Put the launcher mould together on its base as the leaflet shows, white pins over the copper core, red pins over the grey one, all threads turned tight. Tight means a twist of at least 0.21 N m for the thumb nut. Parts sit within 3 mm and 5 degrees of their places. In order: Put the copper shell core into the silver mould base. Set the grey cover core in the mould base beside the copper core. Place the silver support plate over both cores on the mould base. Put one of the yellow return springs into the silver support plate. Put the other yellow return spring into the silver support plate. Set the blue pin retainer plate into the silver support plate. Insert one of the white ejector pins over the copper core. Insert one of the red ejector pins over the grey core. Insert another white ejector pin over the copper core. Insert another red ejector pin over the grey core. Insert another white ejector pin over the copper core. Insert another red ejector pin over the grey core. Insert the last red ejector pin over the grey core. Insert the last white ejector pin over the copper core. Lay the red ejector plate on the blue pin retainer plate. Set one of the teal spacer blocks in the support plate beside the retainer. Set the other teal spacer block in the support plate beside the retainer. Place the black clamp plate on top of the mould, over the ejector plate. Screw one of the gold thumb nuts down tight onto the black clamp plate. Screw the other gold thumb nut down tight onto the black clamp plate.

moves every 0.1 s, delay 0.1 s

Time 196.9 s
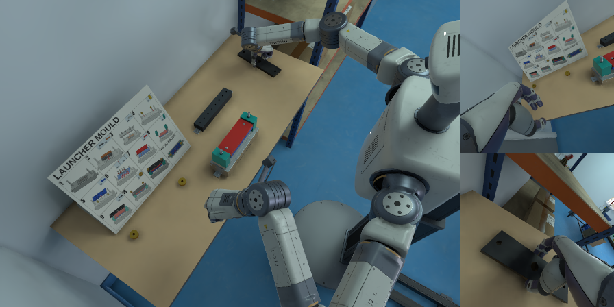C559 R536757529500600500566500575053t515512624i524580625m506580625r490540564l478540558e596683487 L500700323501600500596499472022t514472625i524435625m506434626r490460566l478461560e550672239

Rt502533493i499483498m500483496r500500497l501501498
Rl501501498
Ri499483497r500500497l501501498
Rr500501497l500500498
hold
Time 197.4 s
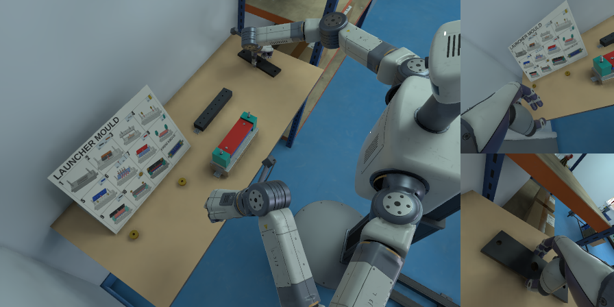C559 R536757529500600500566500575052t515512625i524579625m507579625r490540560l479541554e596683487 L500700323501600500596499472022t514472625i524435625m506434626r490460566l478461560e550672239

R500499500t502533492r500501497l500500498
R500494499
R499487496
R496482486501495500500r500501499l500501499
R494481475500489500500
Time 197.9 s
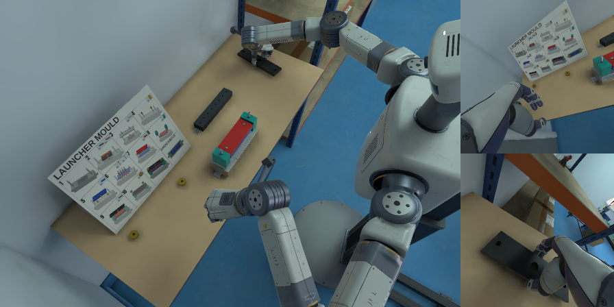C559 R536754528500600500565500576052t515512624i524579625m507579626r490541557l478541552e596682487 L500700323501600500596499472022t514472625i524435625m506434626r490460566l478461560e550672239

R491480463500484500500
R490480456500482500500r500501499
R488481452500480500500e506487504
R488481451500480500500e502487502
R488481451499480500500e500489501
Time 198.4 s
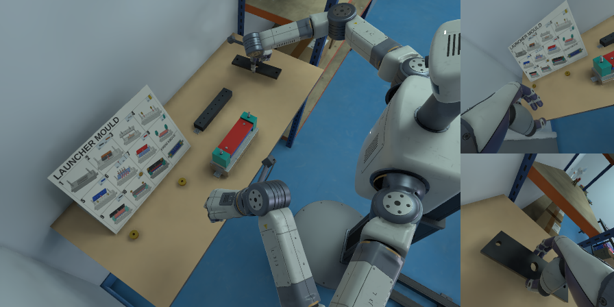C559 R531744505500600501537500593052t515512624i524579625m507579626r490542556l478542551e601675491 L500700323501600500596499472022t514472625i524435625m506434626r490460566l478461560e550671239

R489482451499480500500e498491500
R488481451499480500500e494490498
R488481452500480500500
R488481452500480500500
R488481451499480500500
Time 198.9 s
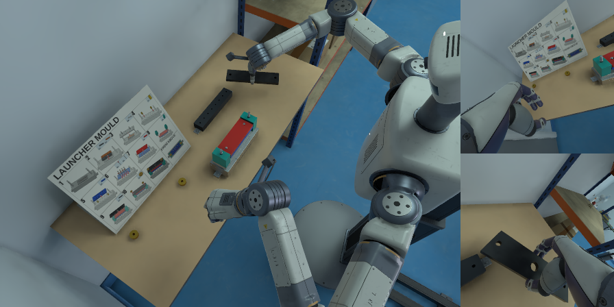C559 R525735481499600500502500600052t515512624i524579625m507579626r490542556l478542551e599671490 L500700323501600500596499472022t514472625i524435625m506434626r490460566l478461560e550672239

R488481452499480500500
R488481451500480500500e486490492
R488481451500480500500e482488489
R488481451500480500500e483488489
R488481451499480500500e483489488
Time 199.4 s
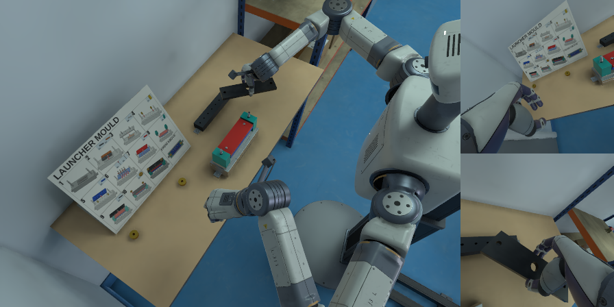C559 R520727459500600500471500596052t515512624i524579625m507579626r490542556l478542551e593668486 L500700323501600500596499472022t514472625i524435625m506434626r490460566l478461560e550672239

R489482451499480500500e482490486
R488481452500480500500 Le500497500
R488481451500480500500
R488481451500480500500
R489482451499480500500
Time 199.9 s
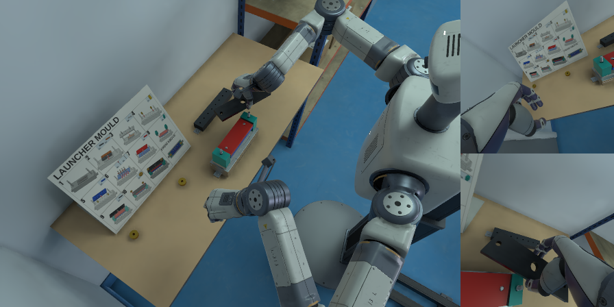C559 R513718431500600500437500578052t515512624i524579625m507579626r490542556l478542551e581661477 L500700323501600500596499472022t514472625i524435625m506434626r490460566l478461560e550672239

R488481453499480500500
R488483454499480500500
R491490463500483500500t504533492m499483495
R494499473500487501500e492498491
R496510483500492501500e494504494
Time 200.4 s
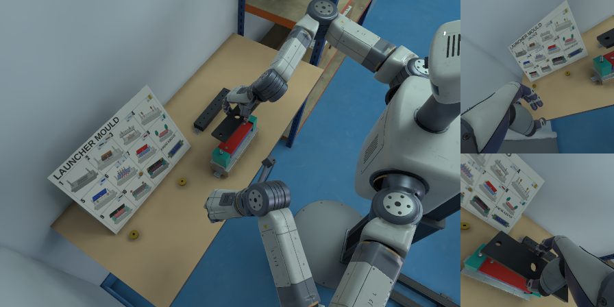C559 R509712412500600500418500557052t515512624i524579625m507579626r490542556l478542551e574659469 L500700322501600500596499472022t514472625i524435625m506434626r490460566l478461560e550672239

R498518488e493508493
R499519493499499500500e495509495
R499515497
R500508499
R501502500
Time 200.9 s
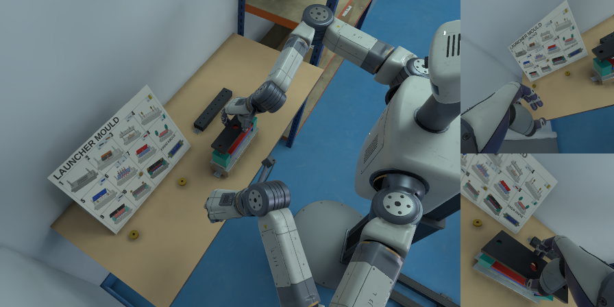C559 R507720408500600499415500552052t516512624i524579625m507579625r490542556l478542551e572663467 L500700322501600500596499472022t514472625i524435625m506434626r490460566l478461560e550672239

Rt501533492
hold
hold
R500501500
R501504501500499500500
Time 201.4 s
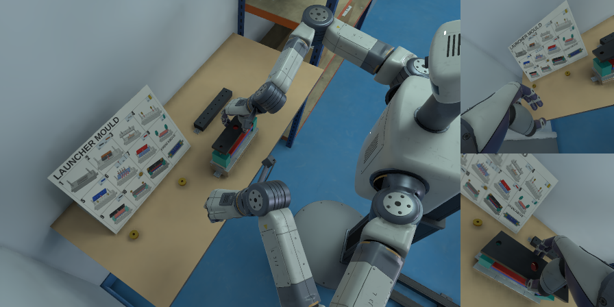C559 R508720408500600499415500552052t515512624i524579625m507579625r490542556l478542551e572663467 L500700323501600500596499472022t514472625i524435625m506434626r490460566l478461560e550672239

R501507501
R501508500
R500512499
R500515500
R500514500
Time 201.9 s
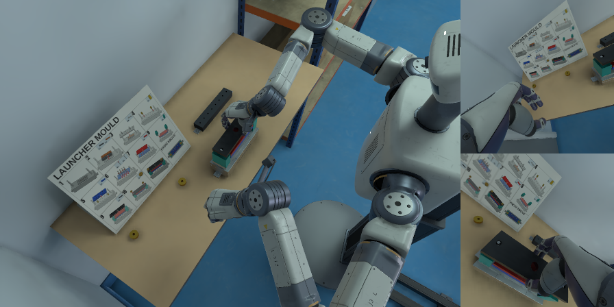C559 R508725408500600499414500551052t515512624i524579625m507579625r490542556l478542551e572666467 L500700323501600500596499472022t514472625i524435625m506434626r490460566l478461560e550672239

R500510500t502525496i499488498m499487497
R501506500t500509499i500496499m500496499
Rt500499500i500501500m500501500
Rt500497500i500503500m500503500
Rt500495500i500505500m500505500
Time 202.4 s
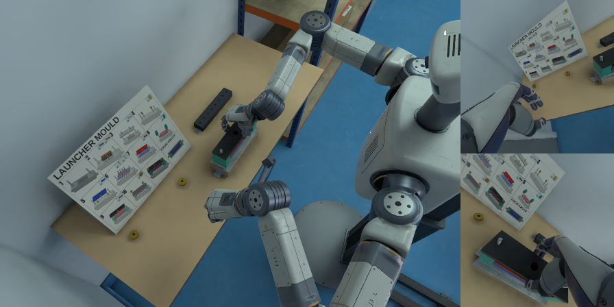C559 R508729408500600499414500551055t515511624i524581625m507581625r490542556l478542551e571668467 L500700323501600500596499472022t514472625i524435625m506434626r490460566l478461560e550672239

Rt499493500i500508500m500508500r500500503l500499501
Rt500496500i500505500m500505500r500499504l501498505
Rt500499500i500502500r500498507l500499504
Rr500500504l500499503
Rt500501500r500500504l500500502
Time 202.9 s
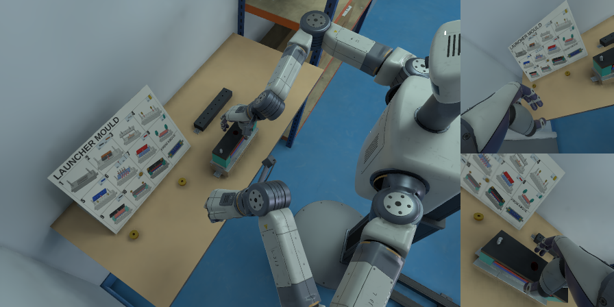C559 R508729408500600499414500551068t515505624i524588625m507588625r490541562l478540555e571668467 L500700323501600500596499472022t514472625i524435625m506434626r490460566l478461560e550672239

Rt500501500r500500502
Rr500500502l501500502
Rr500500502
Rl500500502
R500497501r500499501 L497502500t501509500i500490501m500491500
R501492503 L492505500500499500500
R504487513500501500500l501499501 L483511500500497500500t500507500i500492500
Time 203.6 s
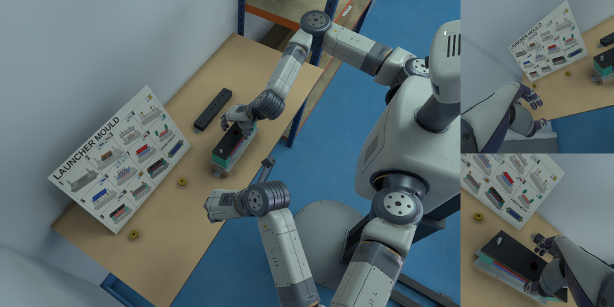C559 R508727408500600499414500551067t515506624i524588625m507588625r490540566l478540559e572668467 L499701322501600500596499472036t515478625i524428626m506427626r490460566l478461560e550672239

R509485527500502500500e518489520 L473518501500494500500
R513485540500504500500e527487528 L463523501500493500500
R515485548500505500500e533489531 L457527501500492500500
R516485552500505500500e537492531 L454529501500491501500
R517484552500505500500e539493529 L454530501500490501500
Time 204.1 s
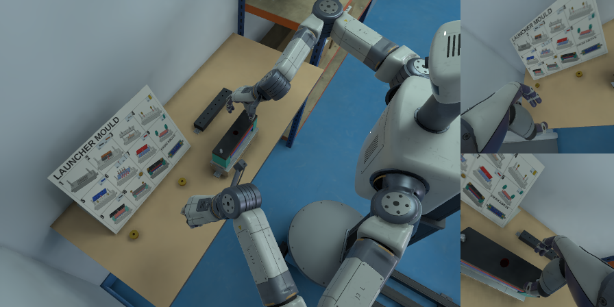C559 R513721425499600499417500556067t515506624i524588625m507588625r490540566l479539560e581663477 L483711323501600500598499482041t515481625i524425625m506425626r490460566l478461560e544676243

R517484552500505499500e540495527 L453530501499491501500
R517484551500505499500e541494524 L453529500499491501500
R517485551500504500500e543495522 L453529501500491501500
R517485551500504500500e543495519 L453530501500491501500
R517484552500505500500 L453530501500491501500
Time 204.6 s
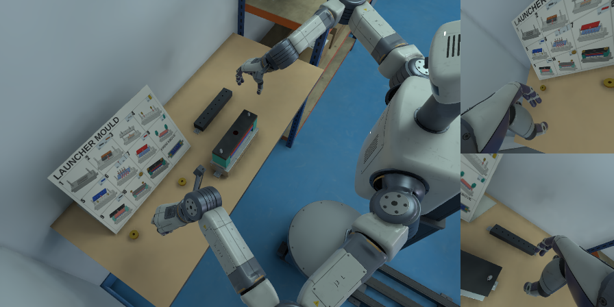C559 R522713451499600499422500562067t515506624i524588625m507588625r490540566l479539560e602661491 L459726323501600500600499498041t515481625i524425625m506425626r490460566l478461560e534683254

R517484551501505499500 L454529500500490501500
R516484551501505499500 L454529501500490501500
R516484552500505500500 L453529501500491501500
R516485550500505500500 L454528501500491501500
R516486547500505500500e528499504 L458525501500492501500
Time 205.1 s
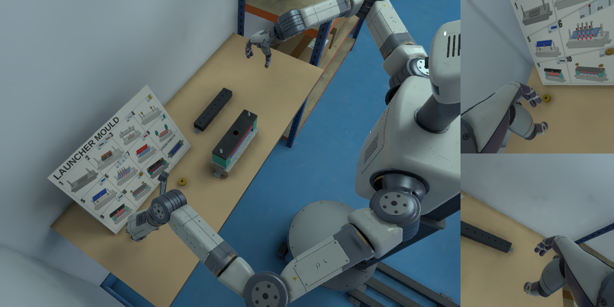C559 R531704480500600499428500570067t515506624i524588625m507588625r490540566l479539560e625661498 L434742323502600500599498516041t515481625i524425625m506425626r490460566l478461560e523692274

R513488537e521497502 L466520501500493501500
R509492526500502500500 L476514500500495501500
R504496514501501500500 L486508500
R502498506
hold
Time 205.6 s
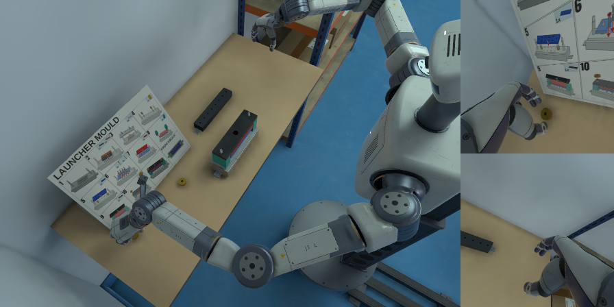C559 R534700492500600500431500572067t515506624i524588625m507588625r490540566l479539560e632660499 L423749323501600500597499523041t515481625i524425625m506425626r490460566l478461560e519694286

hold
hold
L500504500
L500509500
L500515500
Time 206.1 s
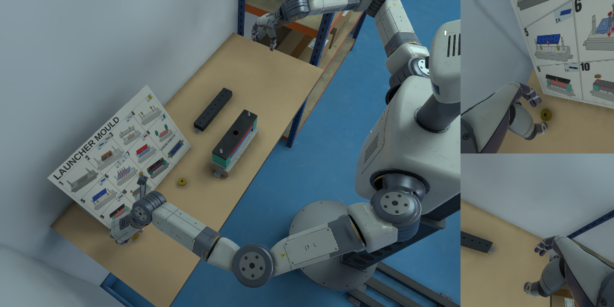C559 R535700492500600500431500572067t515506624i524588625m507588625r490540566l479539560e632660499 L423751323501600500597499523041t515481625i524425625m506425626r490460566l478461560e519694287

L500517500500499501500
L500515500
L500509501
L500504501
hold
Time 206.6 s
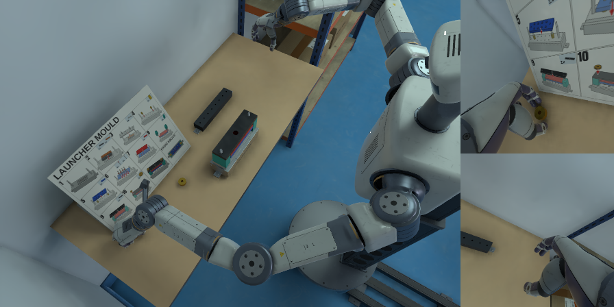C559 R535700492500600500431500572067t515506624i524588625m507588625r490540566l479539560e632660499 L423756323500600500597500524041t515481625i524425625m506425626r490460566l478461560e519697288

hold
Lt500487500i500512500m500513500
hold
Lt500495500i500509500m500508500
Lt501495498i499501499m500501498r500500499
Lt501489496i499502498m500503497r500500497l501500498
